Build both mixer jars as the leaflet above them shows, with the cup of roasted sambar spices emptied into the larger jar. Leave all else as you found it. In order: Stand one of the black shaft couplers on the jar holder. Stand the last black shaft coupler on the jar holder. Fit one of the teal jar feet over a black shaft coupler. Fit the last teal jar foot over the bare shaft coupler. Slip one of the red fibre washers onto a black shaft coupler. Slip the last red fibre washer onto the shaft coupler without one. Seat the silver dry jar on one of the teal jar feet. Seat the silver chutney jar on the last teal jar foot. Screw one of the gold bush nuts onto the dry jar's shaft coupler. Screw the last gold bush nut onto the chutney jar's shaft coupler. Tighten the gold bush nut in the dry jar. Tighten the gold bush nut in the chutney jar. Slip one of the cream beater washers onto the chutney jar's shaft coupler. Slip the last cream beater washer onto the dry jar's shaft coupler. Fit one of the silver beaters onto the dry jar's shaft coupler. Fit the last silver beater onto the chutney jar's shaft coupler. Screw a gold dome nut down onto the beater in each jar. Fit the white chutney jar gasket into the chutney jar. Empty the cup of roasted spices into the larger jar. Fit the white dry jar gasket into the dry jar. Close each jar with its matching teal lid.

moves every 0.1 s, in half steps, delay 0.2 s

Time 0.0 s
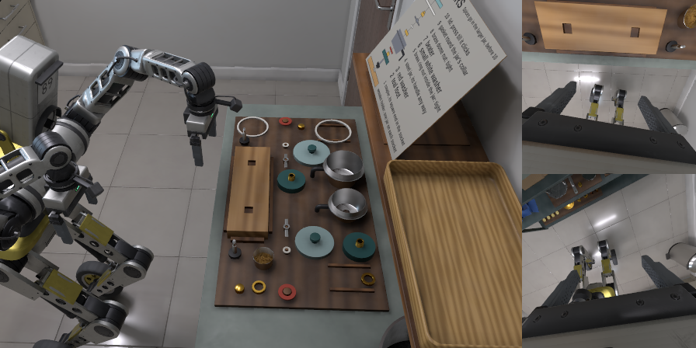C545 R398711428500600500478500402110e341668386 L466706486500600500478500402110e415670534

hold
R500496500 L500496500
R500486500e500486500 L500486500e500486500
R500472500e500470500 L500472500e500470500
R500458500e500458500 L500458500e500458500
R500450500e500454502 L500450500e500456496
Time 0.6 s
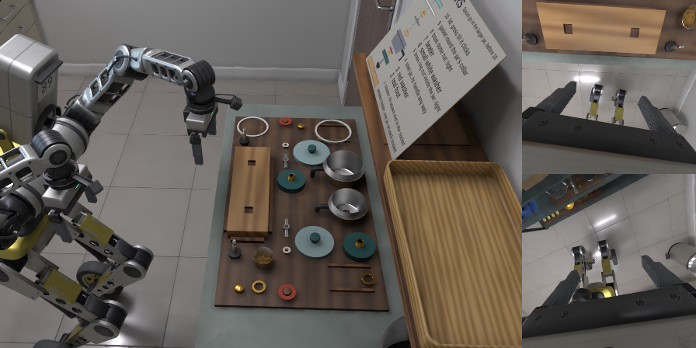C545 R398707428500600500478500402110e341665386 L466703486500600500478500402110e415667534

R500446500e500454502 L500448500e500456496
R500452500e500456502 L500452500e500458498
R500458500e500458500 L500458500e500458500
R500460500e500458500 L500460500e500458500
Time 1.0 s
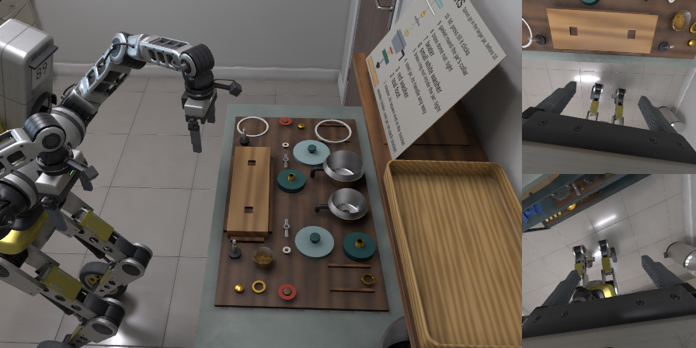C545 R398696428500600500478500402110e341656386 L466692486500600500478500402110e415658533

R500458500e500458500 L500458500e500458500
R500460500e500458500 L500458500e500458500
R500460500e500458500 L500460498e500458500
R500460500e500458500 L500460498e500458500
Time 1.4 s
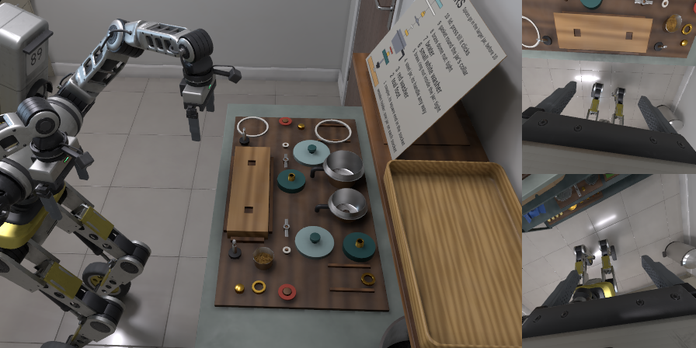C545 R398686428500600500478500402110e341647386 L466682486500600500478500402110e415649533

R500458500e500458500 L500458500e500458500
R500464500e500460498 L500464500e500458504
R500474500e500466496 L500476500e501460508
L500490500
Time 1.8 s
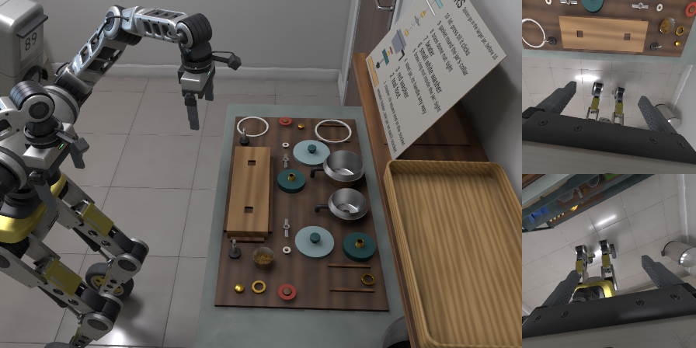C545 R398679428500600500478500402110e341638386 L466674486500600500478500402110e415640533

hold
hold
hold
hold
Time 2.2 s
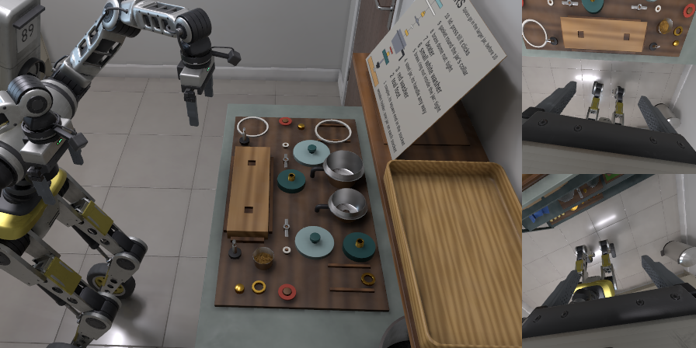C545 R398678428500600500478500402110e341635385 L466673486500600500479500402110e415637534

B500500501
B500500510
B500500527
L502498504 B500500545
R502500502 B500500557
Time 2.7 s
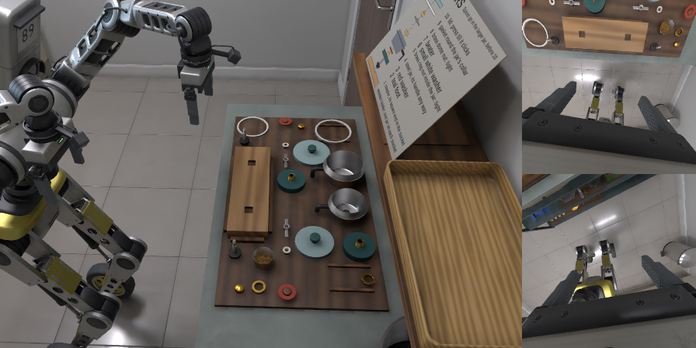C545 R400678430500600500482500402110e345635386 L466673490500600500482500402110e414637536

R502500502 L500500504 B500500562
B500500561
B500500553
B500500538
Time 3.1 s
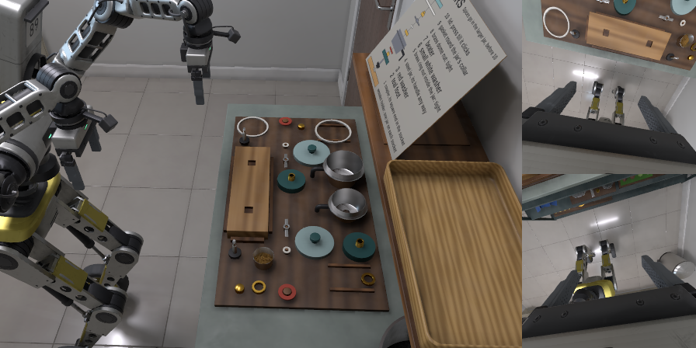C545 R410678442500600500499500400110e363635388 L464673513500600500499500400110e405637549

B500500519
L500498496 B505500505
R498500498 B515500499
L504502498 B529500499
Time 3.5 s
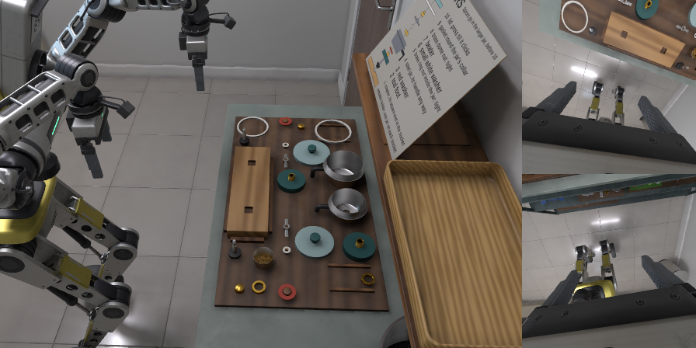C545 R414678447500600500507500400110e372635390 L463673522500600500507500400110e401637553

B543500499
B553500500
B560500500
B562500500
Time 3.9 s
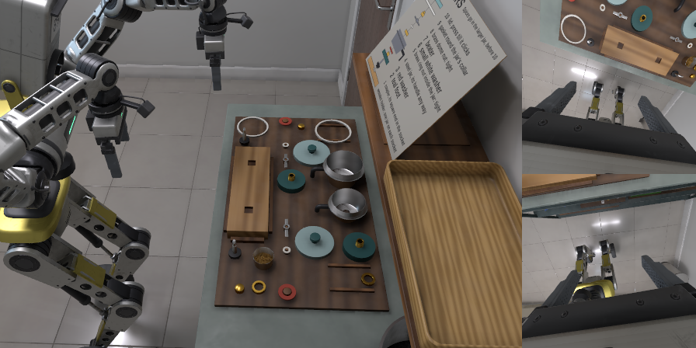C545 R430678448500600500506500400110e387635391 L479673522500600500506500400110e418637554

B561500500
B557500500
R498498500 B550500500
B539500500
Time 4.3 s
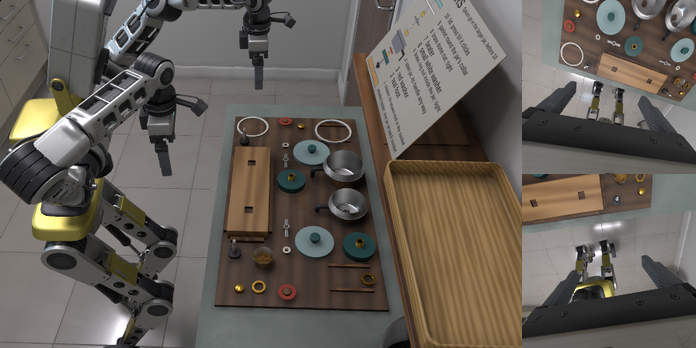C545 R456678449500600500506500400110e413635393 L506673524500600500506500400110e443637556

B526500500
B512500499
B502500492
B498500477
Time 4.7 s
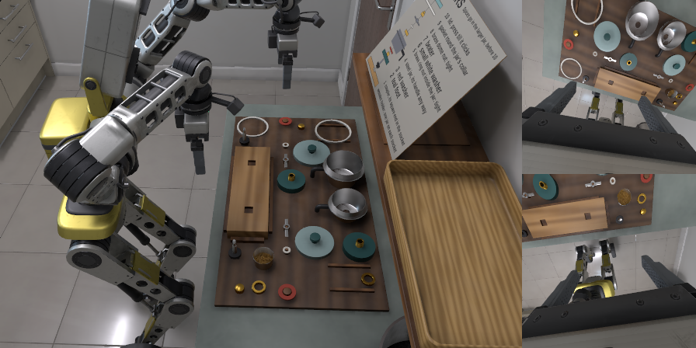C545 R469678450500600500506500400110e426635393 L518673525500600500506500400110e456638556

R498500498 L498498498 B499500464
L500500496 B500500463
B501500475
hold
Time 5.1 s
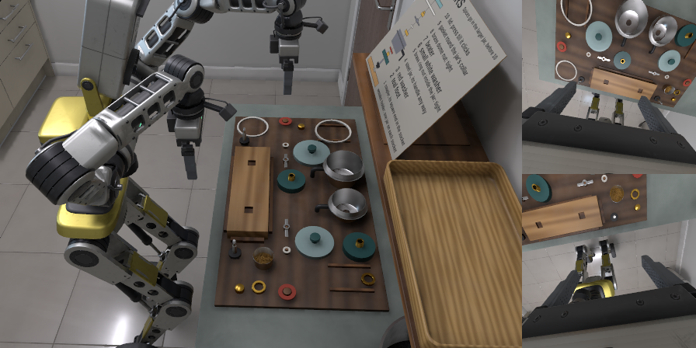C545 R464678444500600500498500400110e416635391 L519673513500600500498500400110e460637551

hold
hold
L500500500
R500500500
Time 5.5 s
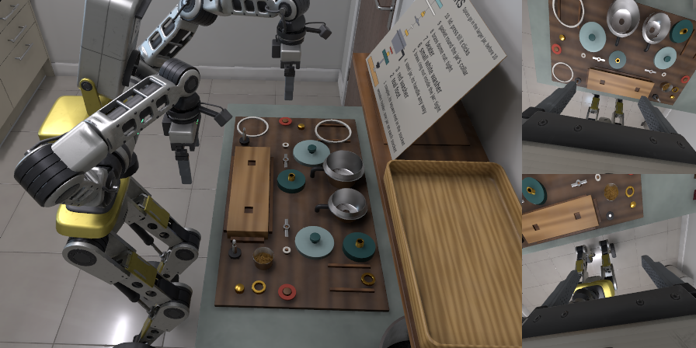C545 R463678443500600500496500400110e415635391 L520673512500600500496500400110e462637550

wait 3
R501500494500502500500
R501498488500504498500
R502498480502508496500e483508490
R503498472505512495500e475510487
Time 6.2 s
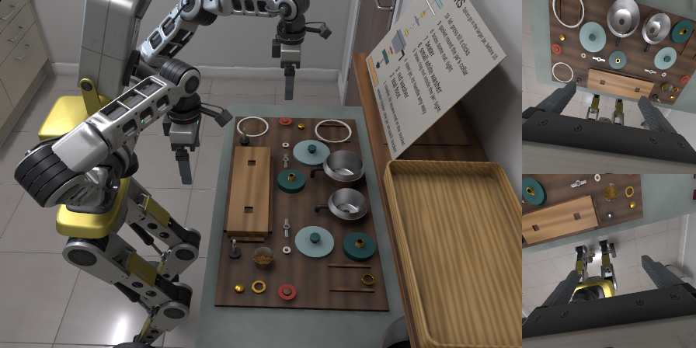C545 R463677442500600500495500400110e414636390 L520673512500600500496500400110e462637550

R503496462505514495500e472514482
R503496456505516495500e470518478
R502500450507518495500e467524476
R501502444509520493500e463530471
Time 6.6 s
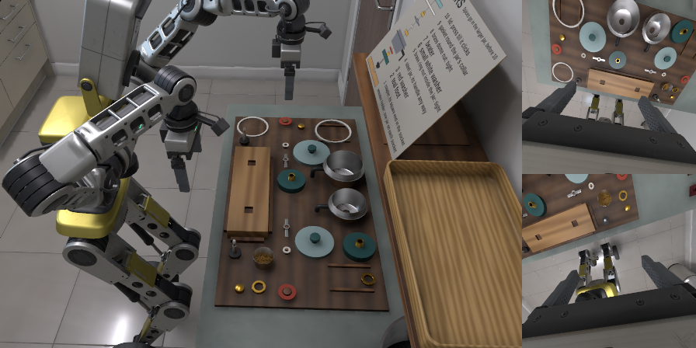C545 R464677434505600503485504401110e409639386 L520673512500600500496500400110e462638550

R499506439509522493500e461536469
R498510437511522493500e461542469
R498516437513522495500e464550467
R497524439515520496500e466556466
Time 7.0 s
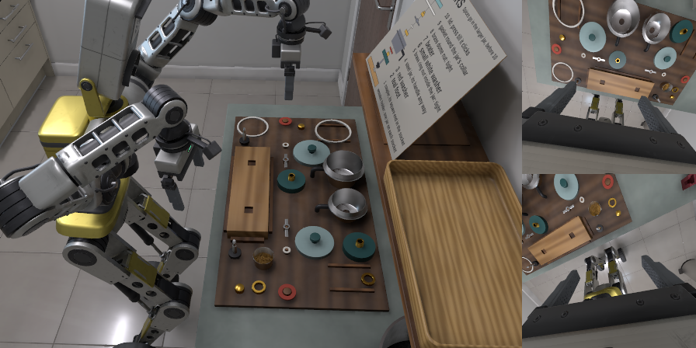C545 R464678422510599510470513405110e401647380 L520673512500600500496500400110e462638550

R499532445517518496500e472562466
R500538452518516498500e478566467
R501544458518514500500e487570470
R506548468518510500500e499574472
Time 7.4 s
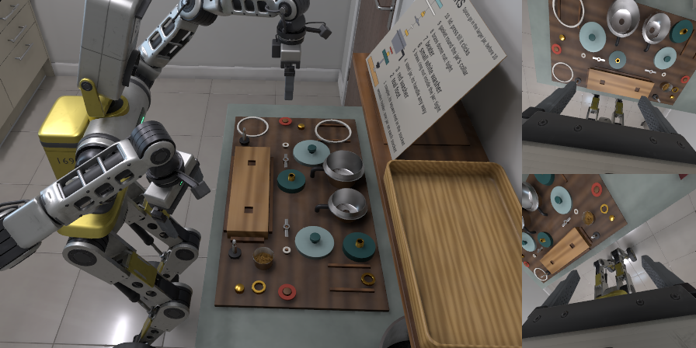C545 R464684410515597521458525413110e395660372 L520673512500600500496500400110e462637550

R510554481516504502500
R515556492516500504500e519570478
R520558504514498504500e528570481
R524556517512494503500e540566485
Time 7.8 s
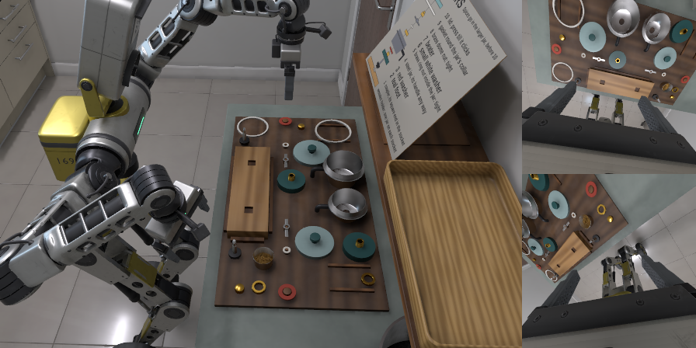C545 R466697405514593534454537419110e396676367 L520673512500600500496500400110e462637550

R527554527509488505500e550558488
R530550536505486505500e559550495
R531544542502484504500e564540500 Le500500500
R528538548498482504500e568532500
